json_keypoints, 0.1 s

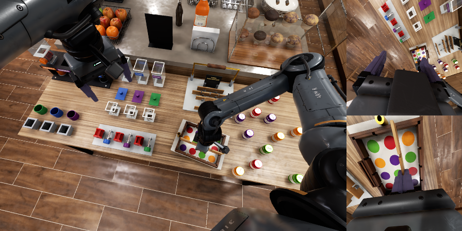R 267 -249 843, 0 0 -100, -52 86 0, 4. L 508 -50 1244, 0 0 -100, 0 -100 0, 94. Base. Camera 207 -36 1605, 32 -24 -91, -60 -80 0
{"right": {"points": [267.4, -249.1, 962.5, 273.4, -259.5, 842.5, 260.9, -238.6, 842.6]}, "left": {"points": [507.9, -49.5, 1363.9, 507.8, -106.5, 1243.9, 507.9, 7.5, 1243.9]}, "base": [0.0, 0.0, 0.000]}

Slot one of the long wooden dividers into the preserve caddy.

{"right": {"points": [267.6, -249.1, 961.5, 272.6, -257.8, 841.5, 262.1, -240.4, 841.5]}, "left": {"points": [508.2, -49.4, 1363.7, 508.1, -106.4, 1243.7, 508.1, 7.6, 1243.7]}, "base": [0.0, 0.1, 0.000]}
